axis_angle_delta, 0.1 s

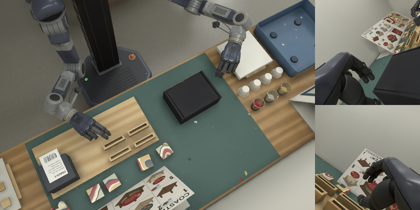R 548 -243 121, 68 39 -63, 59 23 78, 35, tips 15 22 125, 23 72 125, 6 72 126, -10 40 66, -21 39 60. L 563 305 150, 36 -44 -82, -52 64 -57, 39, tips 15 -2 124, 24 -56 126, 6 -57 126, -10 -40 66, -21 -39 59. Base. Camera 888 -237 1211, -29 21 -93, 51 86 3

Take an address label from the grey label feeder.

right position: -1.7 -5.0 -0.1; rotation: 0.46 -0.37 -0.81 2.5; gripper: 3.5; thumb: 0.0 0.0 0.0; index: 0.0 0.0 0.0; middle: 0.0 0.0 0.0; ring: 0.0 0.0 0.0; little: 0.0 0.0 0.0
left position: 0.0 0.0 0.0; gripper: 3.5; thumb: 0.0 0.0 0.0; index: 0.0 0.4 0.0; middle: 0.0 0.6 0.0; ring: 0.0 0.0 0.0; little: 0.0 0.0 0.0
